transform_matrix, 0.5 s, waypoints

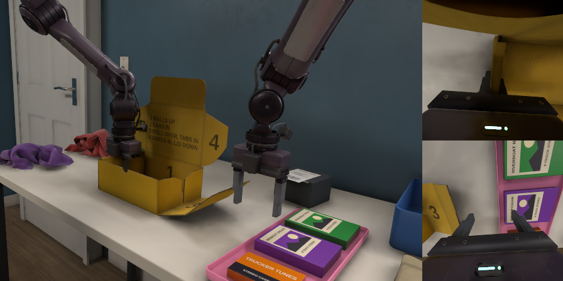R 375 -254 74, 0 0 -100, -1 -100 0, 85. L 379 205 17, 1 1 -100, 0 -100 -1, 9. Base. Camera -201 -568 330, 78 60 -19, 62 -78 6
right matrix: 1.000 -0.006 0.004 0.375 -0.006 -1.000 -0.001 -0.254 0.004 0.001 -1.000 0.074; gripper: 0.085
left matrix: 1.000 -0.001 0.011 0.379 -0.001 -1.000 0.006 0.205 0.011 -0.006 -1.000 0.017; gripper: 0.009
base: 0.000 0.000 0.000

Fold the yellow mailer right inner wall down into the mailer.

right matrix: 1.000 -0.006 0.002 0.377 -0.006 -1.000 -0.001 -0.237 0.002 0.001 -1.000 0.089
left matrix: 1.000 -0.001 0.002 0.378 -0.001 -1.000 0.001 0.205 0.002 -0.001 -1.000 0.005; gripper: 0.008
